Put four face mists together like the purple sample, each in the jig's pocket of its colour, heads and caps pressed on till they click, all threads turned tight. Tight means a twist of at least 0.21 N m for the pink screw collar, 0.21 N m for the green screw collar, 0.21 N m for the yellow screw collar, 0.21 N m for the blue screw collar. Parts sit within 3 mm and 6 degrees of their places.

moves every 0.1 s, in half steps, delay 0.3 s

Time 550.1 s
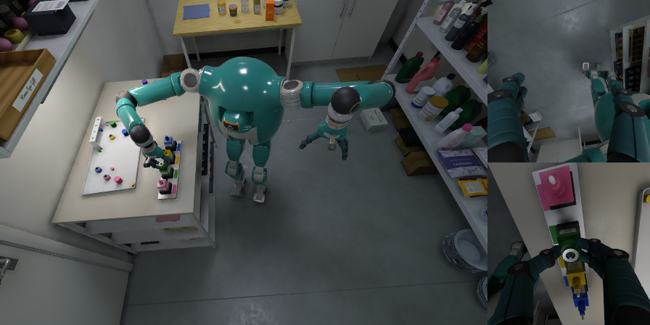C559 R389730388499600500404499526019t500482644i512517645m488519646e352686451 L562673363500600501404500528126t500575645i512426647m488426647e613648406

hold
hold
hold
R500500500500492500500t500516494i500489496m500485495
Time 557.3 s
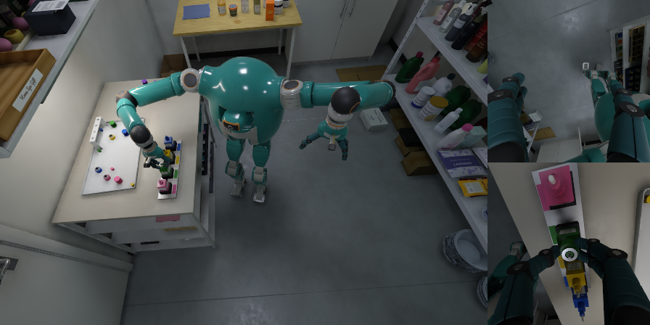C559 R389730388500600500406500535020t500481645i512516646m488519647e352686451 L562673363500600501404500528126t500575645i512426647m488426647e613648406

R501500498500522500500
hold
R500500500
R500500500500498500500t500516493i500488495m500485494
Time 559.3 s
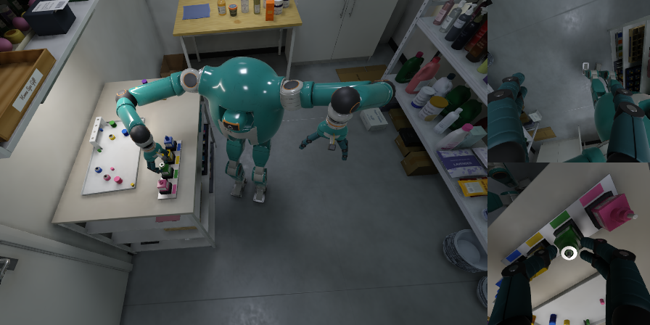C559 R389730389500600500469500405035t500474645i512526646m488525647e352686452 L562673363500600501404500528126t500575645i512426647m488426647e613648406

R499502502498396499500
R498500499499398502500
R500500497499398502500
R500500500500398500500
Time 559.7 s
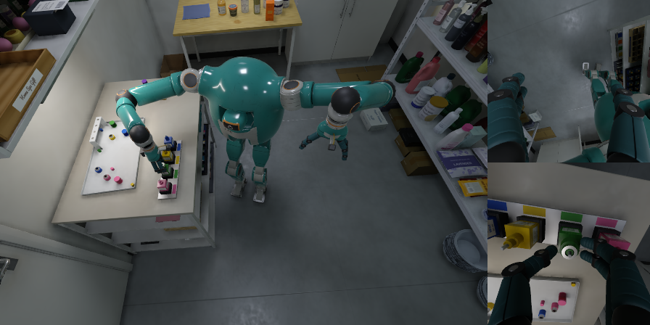C559 R389730389500600500553500415035t500474645i512526646m488525647e352686452 L562673363500600501404500528126t500575645i512426647m488426647e613648406

R500500500498396499500
R498500499498396499500
R498500499499396502500e500492500
R501500498499396502500
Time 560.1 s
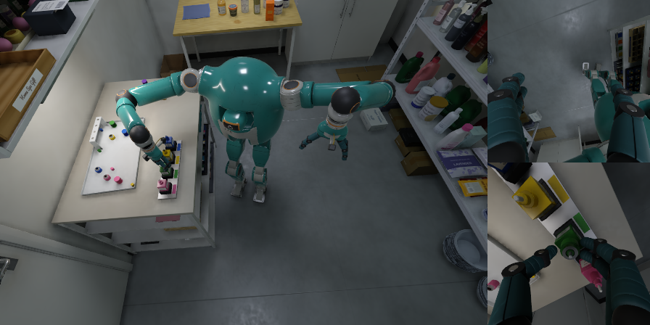C559 R389730389500600500597500475035t500474645i512526646m488525647e352686452 L562673363500600501404500528126t500575645i512426647m488426647e613648406

R501500498497396500500
R501502498500396500500
R500498500500398500500
R501498498498398499500
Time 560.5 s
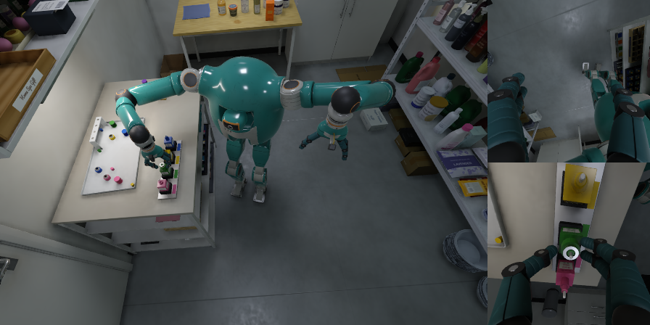C559 R389730388500600500586500551035t500474645i512526646m488525647e352685452 L562673363500600501404500528126t500575645i512426647m488426647e613647406

R501500498497396500500
R500500500499404502500
R500500500500440500500
R500500500500480500500
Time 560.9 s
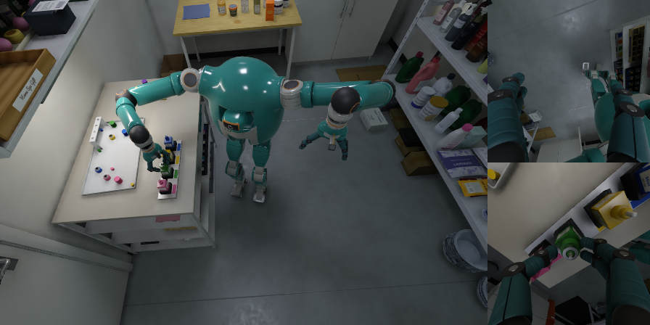C559 R389730388500600500527500596035t500474645i512526646m488525647e352685451 L562673363500600501404500528126t500575645i512426647m488426647e613647406

R500500500500496500500
hold
hold
R502500501500516500500t500503500i500496500m500496500
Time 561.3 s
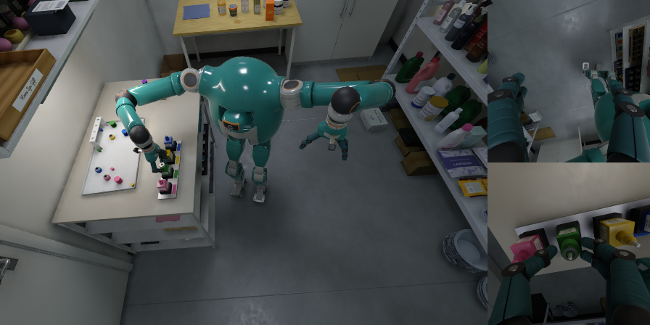C559 R389730388500600500509500600035t500474645i512526646m488525647e352685451 L562673363500600501404500528126t500575645i512426647m488426647e613647406

R502500501500534500500t500504500i500495500m500495500
R502500501500552500500t500504500m500495500
R500500500500568500500t500504500i500495500m500495500
R500502500500582500500t500504500i500495500m500495500
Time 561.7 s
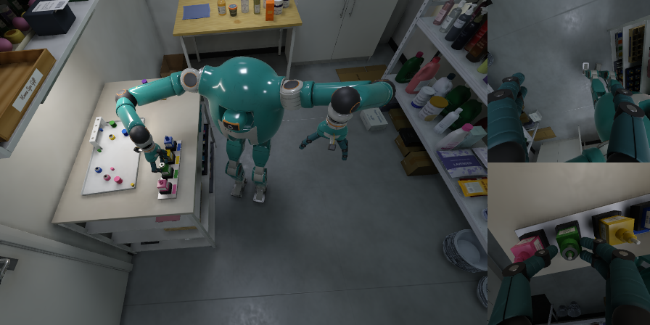C559 R389730388500600500521500598030t500476645i512523646m488522647e352685451 L562673363500600501404500528126t500575645i512426647m488426647e613647406

R499502502501590498500t500499500i500495500m500495500
R499500502501594498500t500505498i500496499m500495498
R497500500503594500500t500519492i500488495m500486494
R498500499502594501500t500530485i500480491m500478490
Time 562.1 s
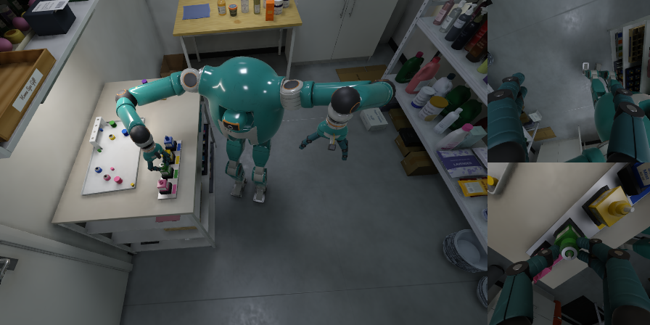C559 R389730389500600500578500563024t500478645i512518647m488519647e352685452 L562673363500600501404500528126t500575645i512426647m488426647e613647406

R500500500502596501500t500532483i500477489m500475488
R500500503500596500500
R499500502500596500500t500530484m500474488
R500500500501594498500e499492502
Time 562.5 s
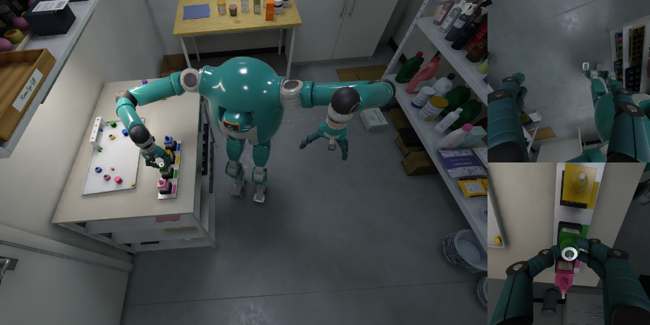C559 R389730389500600500600500497019t500481644i512517646m488518646e352686451 L562673363500600501404500528126t500575645i512426647m488426647e613647406

R500500500503590500500
R499498502502572501500
R502500501500550500500
R502500501500540500500
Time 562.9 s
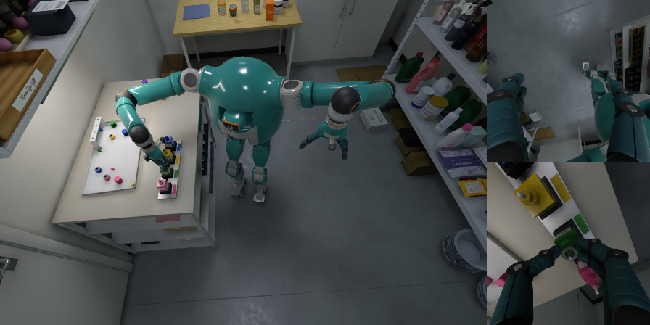C559 R389730389500600500581500441019t500481644i512517646m488518646e352685452 L562673363500600501404500528126t500575645i512426647m488426647e613647406

R499500502500538500500
R500500500500536500500
R500500500502536501500
R500500500503536500500
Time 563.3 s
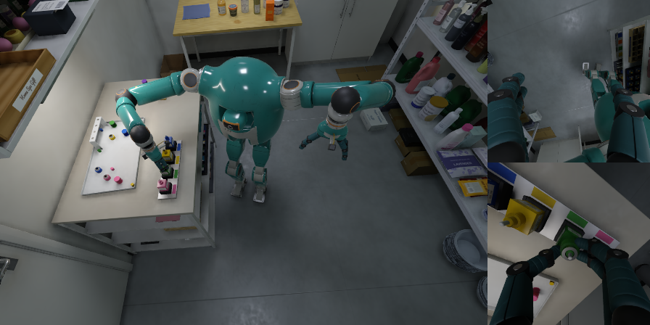C559 R389730389500600499553500415019t500481644i512517646m488518646e352685452 L562673363500600501404500528126t500575645i512426647m488426647e613647406

R500500500501536498500
R500500503500536500500
R500498503500536500500
R500498500500538500500
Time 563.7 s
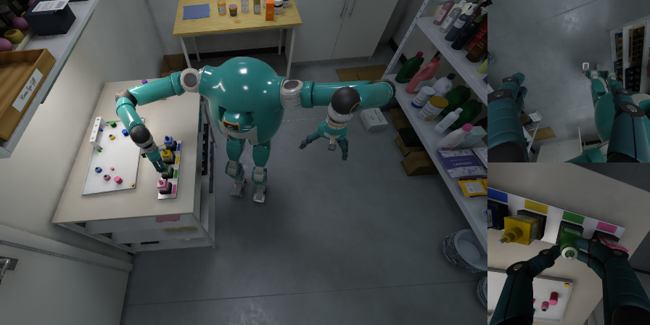C559 R389730389500600500528500404019t500481644i512517646m488518646e352685452 L562673363500600501404500528126t500575645i512426647m488426647e613647406

R500500500502538501500
R502500501502536501500
R502500501501536498500
R500500500501536498500
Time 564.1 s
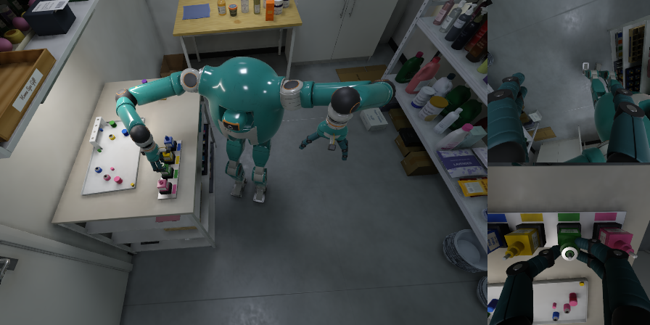C559 R389730389500600500504500400019t500481644i512517646m488518646e352685452 L562673363500600501404500528126t500575645i512426647m488426647e613647406

R500500500500536500500
R502500501502536501500
R500500500503536500500
R500500500501538498500
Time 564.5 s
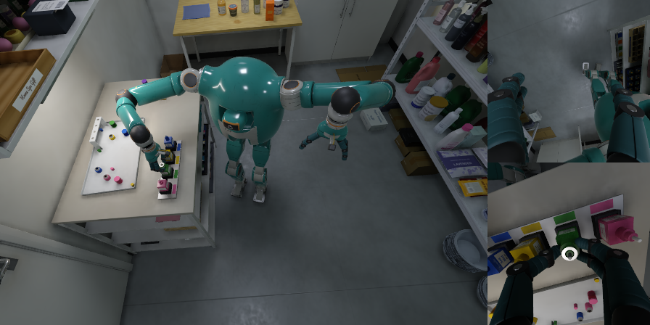C559 R389730389500600499473499404019t500481644i512517646m488518646e352685452 L562673363500600501404500528126t500575645i512426647m488426647e613647406

R500500500500536500500
R500500500500526500500
R500500500500518500500
R500500500500494500500
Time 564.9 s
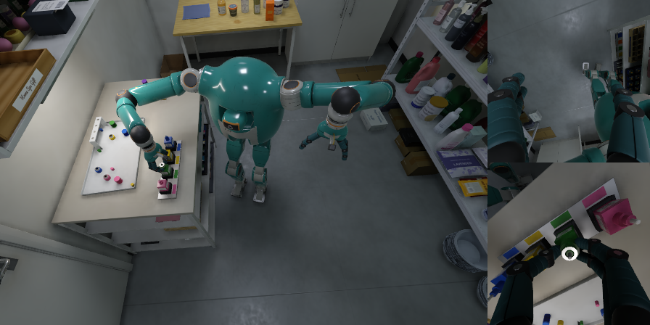C559 R389731389500600500451500413019t500481644i512517646m488518646e352686452 L562673363500600501404500528126t500575645i512426647m488426647e613647406

hold
hold
hold
hold
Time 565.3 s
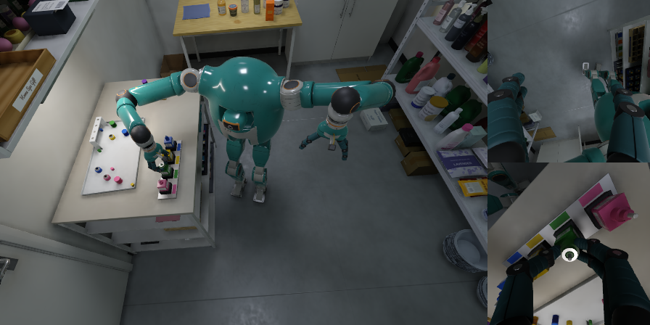C559 R389731389500600500450500413019t500481644i512516645m488518646e352686452 L562673363500600501404500528126t500575645i512426647m488426647e613647406

R500500500500512500500
R500500500500524500500
R500500500500528500500
R500500500500526500500
R499500502501526498500i500480491m500473487
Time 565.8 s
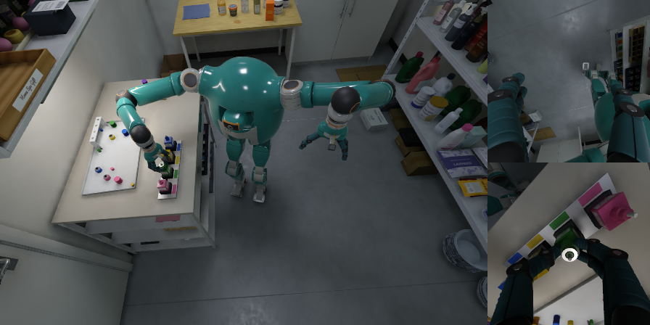C559 R389731389500600500443499418019t500481644i512515645m488518646e352686452 L562673363500600501404500528126t500575645i512426647m488426647e613647406

R499500502501528498500
R500500500499492502500
R499500502499480502500
hold
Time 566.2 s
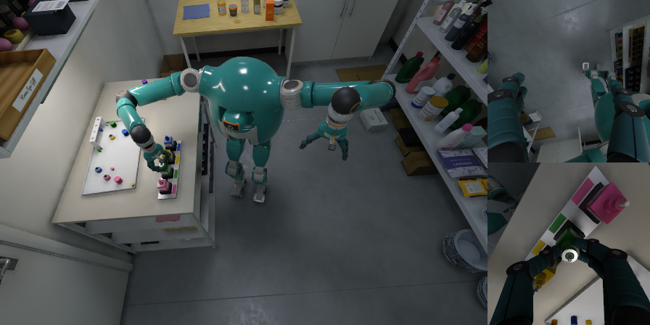C559 R390731388500600499428500430018t500481644i512514645m488519646e352686452 L562673363500600501404500528126t500575645i512426647m488426647e613647406

R500500500
Rt500529485i500482492m500471487
Rt500517493i500490496m500483494
Rt500502500i500499500m500498500
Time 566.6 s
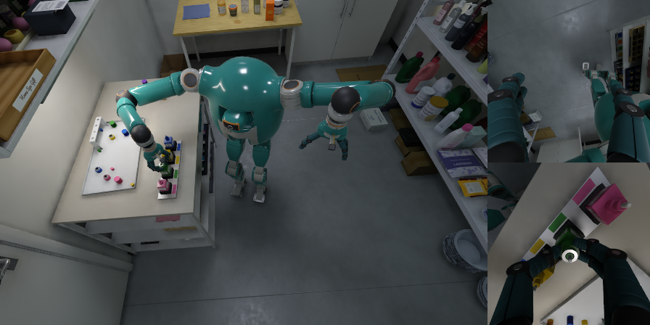C559 R390731389499600499435499424018t500481644i512514645m488519646e352686452 L562673363500600501404500528126t500575645i512426647m488426647e613647406

Rt500499500i500501500m500501500
Rt500498500i500502500m500502500
Rt500497499i500503499m500503499
Rt500497500i500504500m500503500
Rm500503500
Rt500500499m500501500
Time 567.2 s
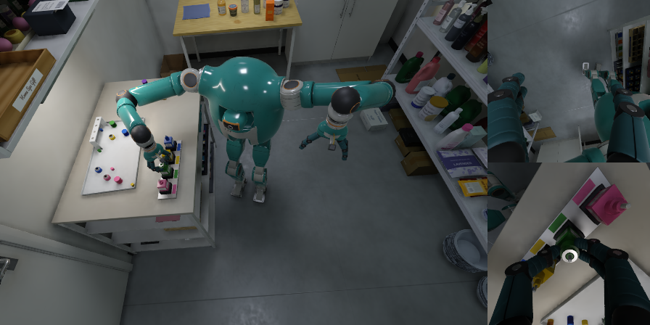C559 R390730389499600499435499424024t500478644i512517645m488522647e352686452 L562673363500600501404500528126t500575645i512426647m488426647e613647406

R500500500500496500500t500501500
R500500500500490500500i500501500m500501500
R500500500500476500500t500498501i500504501
R500500500500454500500t500497501i500505501
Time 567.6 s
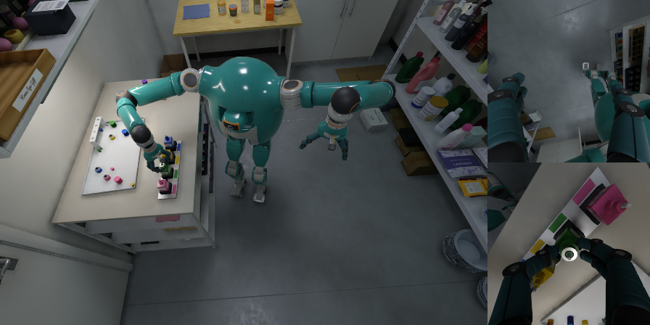C559 R390731389500600499436499424028t500477644i512520645m488524647e352686452 L562673363500600501404500528126t500575645i512426647m488426647e613647406

R500500500500438500500
R499500502499432502500t500498501
R497500500499430502500
R498500499500428500500i500501500
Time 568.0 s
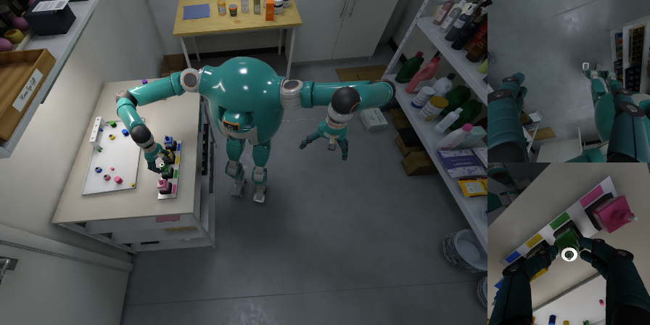C559 R390731389500600499463499407033t500475645i512524646m488525647e352686452 L562673363500600501404500528126t500575645i512426647m488426647e613647406

R500500500500440500500
R500500500500470500500
R500500500500492500500
hold
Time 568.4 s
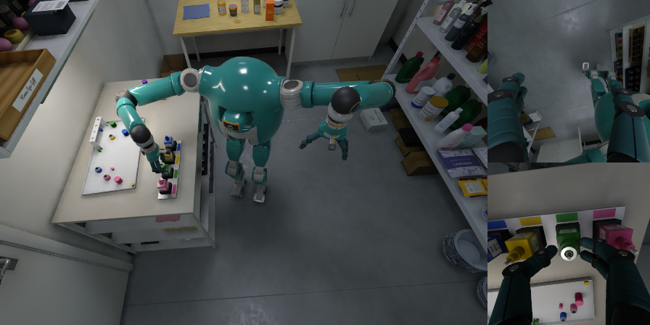C559 R389731389500600499512499401035t500474646i512525646m488525647e352686452 L562673363500600501404500528126t500575645i512426647m488426647e613647406

hold
R502498501500516500500t500505500i500495500m500495500
R500496503500530500500
R500498503500536500500t500505500m500495500
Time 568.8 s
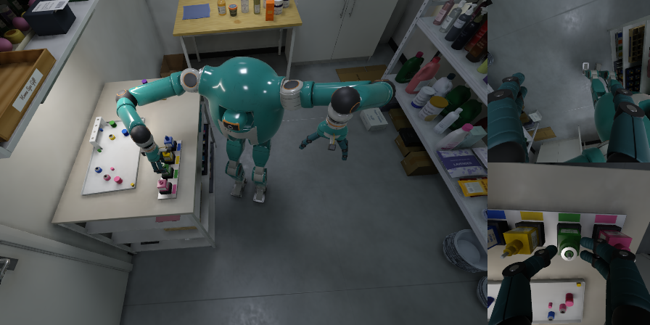C559 R389731389500600499515499401035t500474646i512525646m488525647e352686452 L562673363500600501404500528126t500575645i512426647m488426647e613647406

R500500500500536500500t500505500i500495500m500495500
R500500500500536500500t500505500i500495500m500499500
R500500500500536500500t500501500i500500501
R500500500500536500500t500513495i500492497m500490497
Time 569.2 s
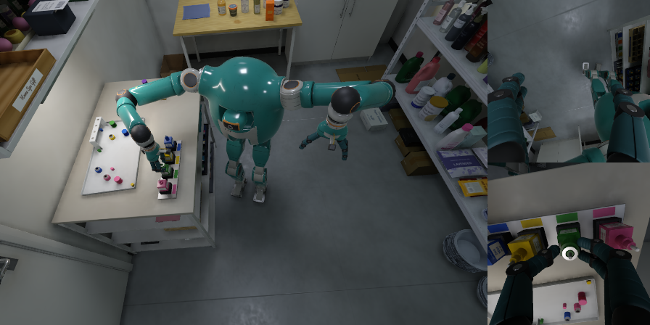C559 R390730389500600499491499400025t500479646i512520646m488521647e352686452 L562673363500600501404500528126t500575645i512426647m488426647e613647406

R500500500500536500500t500525488i500482492m500480492
R500500500501536498500t500532481i500475488m500473488
R500500500501536498500t500530482
R500500500500536500500t500531483m500472488
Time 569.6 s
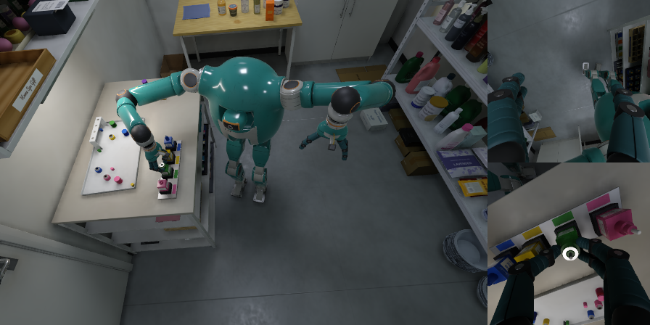C559 R390730389499600499464499407020t500482645i512518646m488520647e352686452 L562673363500600501404500528126t500575645i512426647m488426647e613647406

R500500500500496500500i500478490
Rt500529484i500480491m500470487
hold
hold
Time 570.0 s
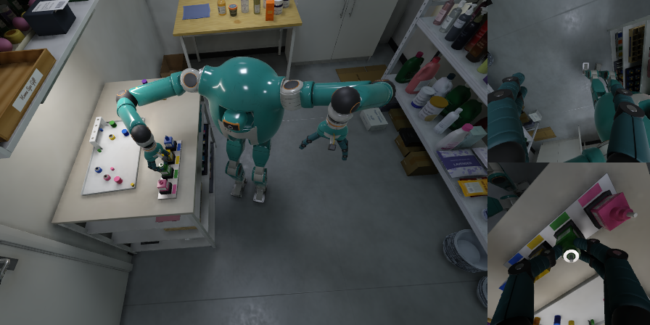C559 R390730389500600499451499413018t500483644i512515645m488521647e352686452 L562673363500600501404500528126t500575645i512426647m488426647e613647406

hold
R500500500500510500500
R500500500500522500500
R502500501501526498500t500527486i500482493m500472488
R500500500501526498500t500528485i500482492m500471487
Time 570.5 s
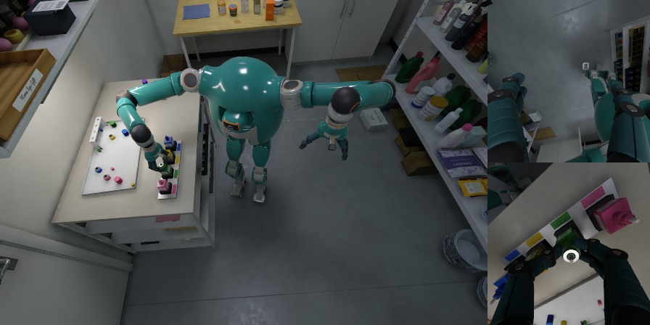C559 R390730389500600499449499414018t500483644i512515645m488521647e352686452 L562673363500600501404500528126t500575645i512426647m488426647e613647406

R499500502500528500500t500529484i500481492m500469486
R499500502500526500500
R499500502500520500500i500483492
R499502502501516498500
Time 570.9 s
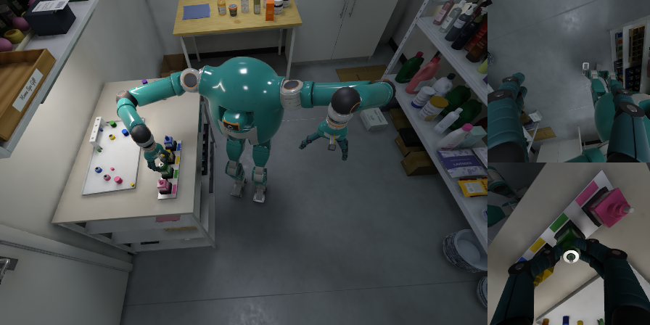C559 R390730389500600499433499425017t500483644i512513645m488522647e352686452 L562673363500600501404500528126t500575645i512426647m488426647e613647406

R499500502500494500500
hold
Ri500485493m500467485
hold
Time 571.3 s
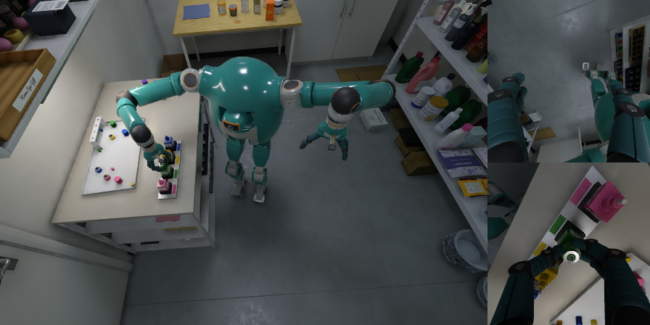C559 R390730389500600499432499427017t500483644i512512644m488522647e352686452 L562673363500600501404500528126t500575645i512426647m488426647e613647406

hold
Rt500517493i500492497m500481494
Rt500502500i500499500m500498500
R499502502t500499500i500501500m500501500
Rt500498500i500502500m500502500
Rt500497499i500503499m500503499
Rt500494500i500509501m500505500
Rt500493500i500512501
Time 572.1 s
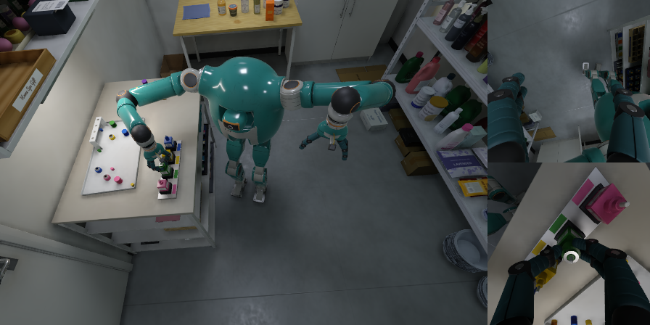C559 R390730389500600499432499427021t500481645i512514645m488524647e352686452 L562673363500600501404500528126t500575645i512426647m488426647e613647406

Rt500495501i500512502m500501500
Ri500506501m500498500
Ri500501501
Rt500499500
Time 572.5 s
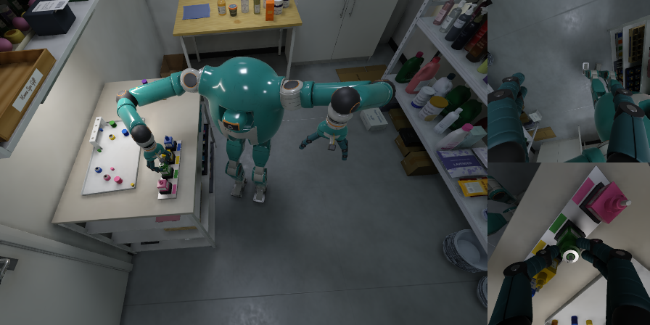C559 R390730389500600499432499427035t500474645i512525646m488528647e352686452 L562673363500600501404500528126t500575645i512426647m488426647e613647406

hold
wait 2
R496478499
R488458499
R470458498500494500500
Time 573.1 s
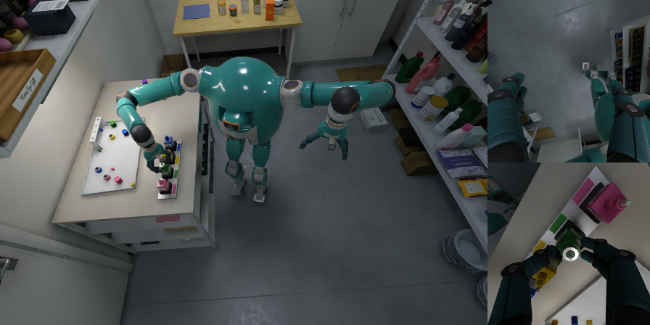C559 R390730389500600499432499427036t500473645i512526647m488526647e352686452 L562673363500600501404500528126t500575645i512426647m488426647e613647406

R447470499500484500500
R421490498500472500500
R398508499500462500500
R384520498499454502500
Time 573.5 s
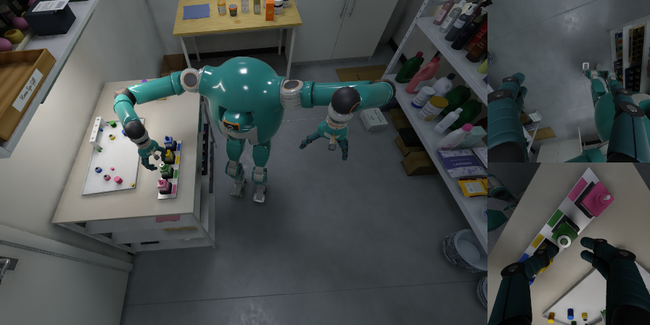C559 R384722389500600499436499423036t500473645i512526647m488526647e351682454 L562673363500600501404500528126t500575645i512426647m488426647e613647406

R376522498499446502500
R374522499500440503500
R376522498500440503500
R376522498499440502500
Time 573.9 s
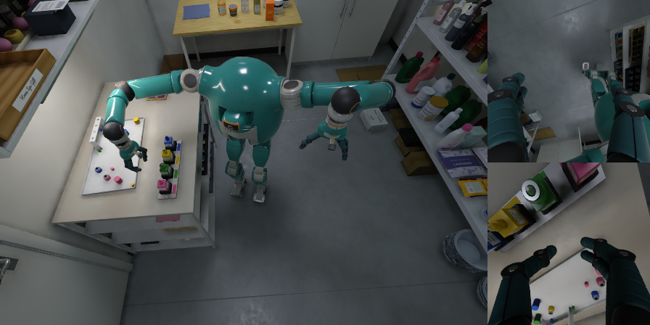C559 R356726388501600499470500405036t500473645i512526647m488526647e350680461 L562673363500600501404500528126t500575645i512426647m488426647e613647406

R377522496498440503500
R379524498499444504500
R386526498500452503500
R409534497500462503500
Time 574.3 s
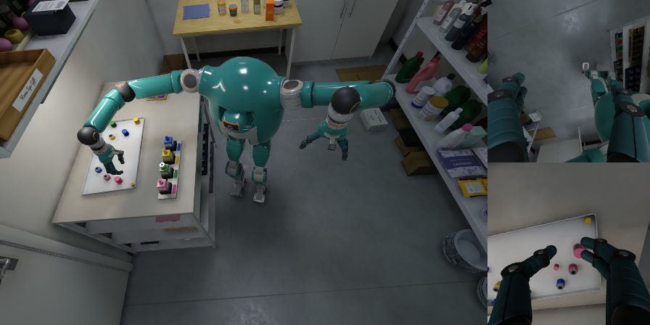C559 R329731388501600500514499401036t500473645i512526647m488526647e350681459 L562673363500600501404500528126t500575645i512426647m488426647e613647406

R433544497500472503500
R461544497500484503500
R482540497
R497524498
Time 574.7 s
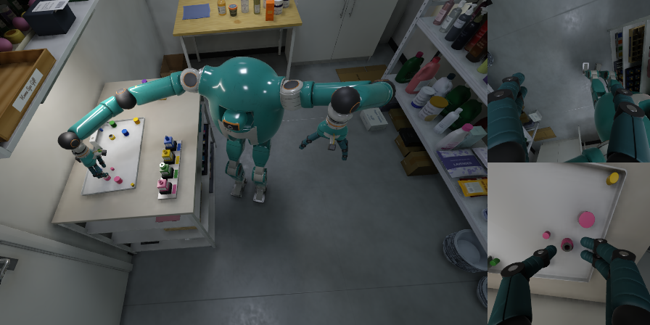C559 R312737388501600500536500407036t500473645i512526647m488526647e352685449 L562673363500600501404500528126t500575645i512426647m488426647e613647406

hold
hold
hold
hold
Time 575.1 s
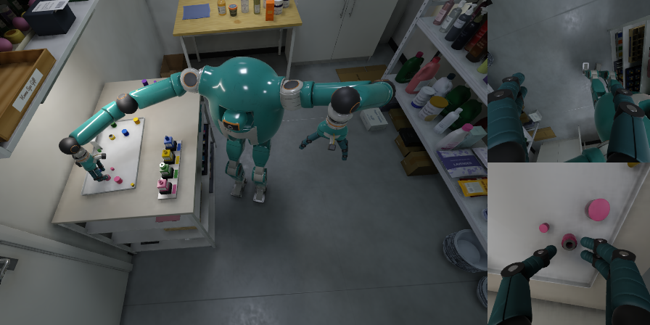C559 R310743387500600500539500408036t500473645i512526647m488526647e353687447 L562673363500600501404500528126t500575645i512426647m488426647e613647406

R497518500t500501500i500498500m500498500
R494534501499500502500t500505499i500496499m500495499
R496540499t500501500i500499500m500498500
R498532499
R501520498t500499501m500501500
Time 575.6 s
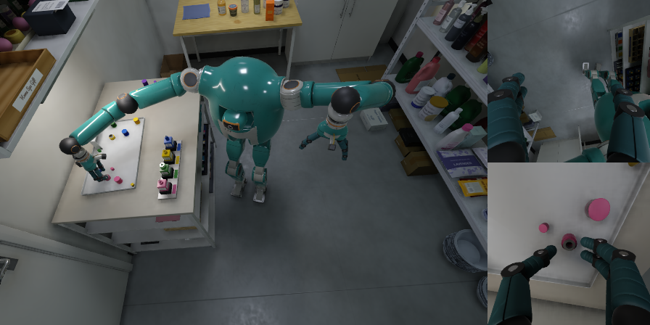C559 R309746387500600500539500408033t500474645i512524646m488524647e353689447 L562673363500600501404500528126t500575645i512426647m488426647e613647406

Rm500501500
hold
R500500500
Rt500505500i500496500m500495500
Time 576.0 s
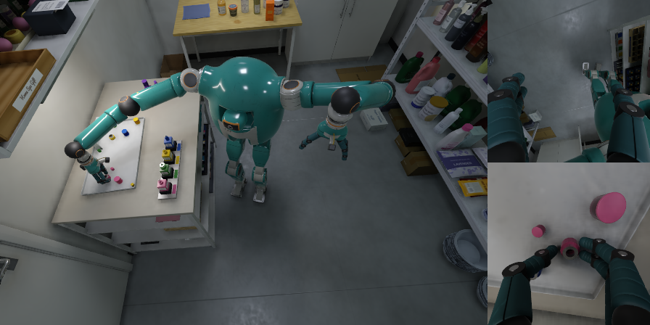C559 R309751387499600500539500408033t500474646i512524647m488524647e354691447 L562673363500600501404500528126t500575645i512426647m488426647e613647406

Ri500495500
Rt500506500i500495500m500495500
Rt500505500i500495500m500495500
Rt500501500i500499500m500499500
Rt500509497i500494498m500493498
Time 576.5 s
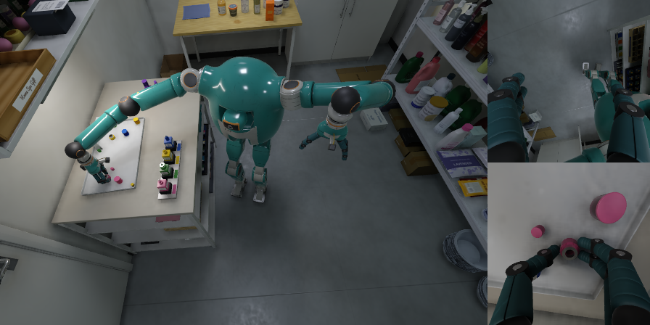C559 R309751387499600500539500408025t500479646i512520647m488520647e354691447 L562673363500600501404500528126t500575645i512426647m488426647e613647406

Rt500517493i500488495m500487495
Rt500522490i500484494m500483493
Ri500484494
Rt500521491i500483494m500483494
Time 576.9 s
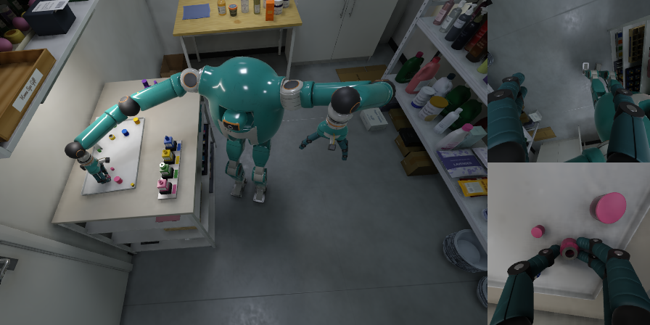C559 R309751387499600500539500408021t500481645i512519646m488519647e354691447 L562673363500600501404500528126t500575645i512426647m488426647e613647406

hold
hold
R508484489500492500500
R517468473500482500500
R533464447500462500500
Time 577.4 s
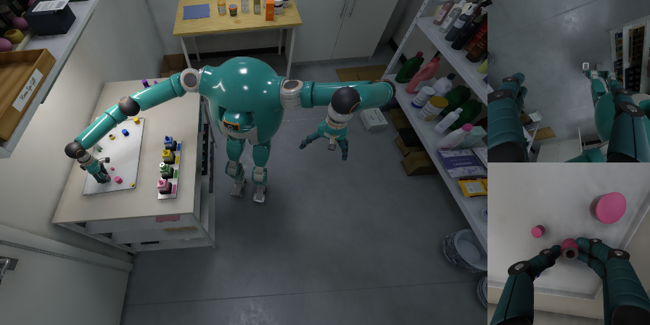C559 R309751387499600500539500408020t500482645i512519646m488519646e354691447 L562673363500600501404500528126t500575645i512426647m488426647e613647406

R550466423500442500500
R559466410502426501500
R562466406502414501500
R561468411502408501500
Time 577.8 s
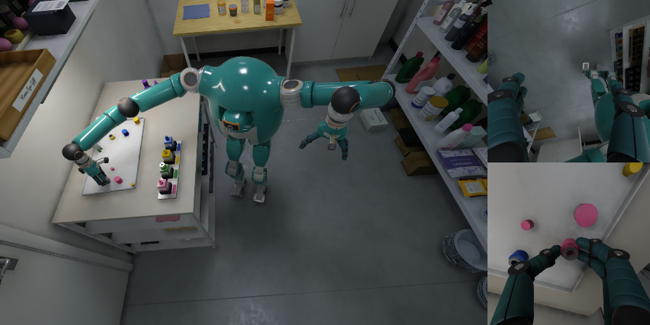C559 R318743374500600499568500427020t500482645i512519646m488519646e356688439 L562673363500600501404500528126t500575645i512426647m488426647e613647406

R562470416500406500500
R567468430500408500500
R574468444499408502500e519480469
R582468460500408500500
